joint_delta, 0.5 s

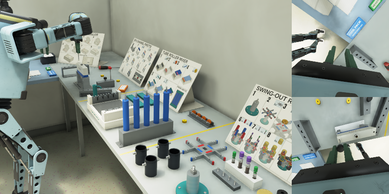R joints 116 12 -94 80 -82 89 -91, 512 -19 1039, 0 -1 -100, -36 -93 1, 20. L joints 95 57 -75 118 86 -97 -29, 418 267 993, -1 1 -100, 100 1 -1, 30. Torso joints 469. Base. Camera -666 -1689 1508, 69 61 -38, 66 -75 0

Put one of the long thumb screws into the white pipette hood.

R489492494492491490499480 B500500500
